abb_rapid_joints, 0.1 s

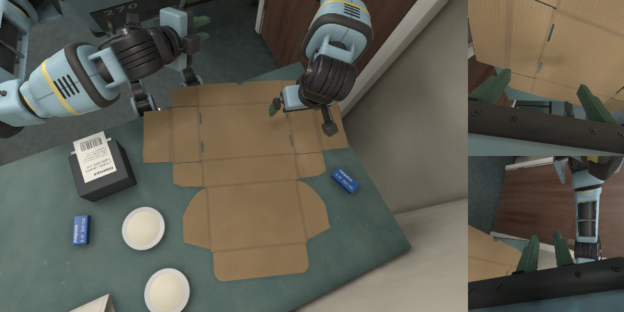R joints 123 22 -75 106 -45 54 34, 358 103 229, -47 76 -45, -39 27 88, 24. L joints 133 35 -92 74 -77 107 -154, 576 258 110, -23 5 -97, -25 -97 1, 110. Torso joints 305. Base. Camera 820 -53 738, -28 18 -94, 41 91 5
T_ROB_R: MoveAbsJ [123.0,21.8,-74.9,106.3,-44.8,54.5,33.5], vmax, fine, tool0;
T_ROB_R: g_MoveTo 24.2;
T_ROB_L: MoveAbsJ [132.8,34.7,-92.4,73.7,-77.2,107.1,-154.0], vmax, fine, tool0;
T_ROB_L: g_MoveTo 110.0;
Set_torso [304.8];
Set_base [0.0,0.0,0.0];

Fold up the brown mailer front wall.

T_ROB_R: MoveAbsJ [128.7,12.9,-83.1,100.9,-53.7,64.8,28.7], vmax, fine, tool0;
T_ROB_L: MoveAbsJ [131.3,27.8,-93.0,66.6,-78.4,107.0,-157.4], vmax, fine, tool0;
Set_base [0.1,0.0,0.0];
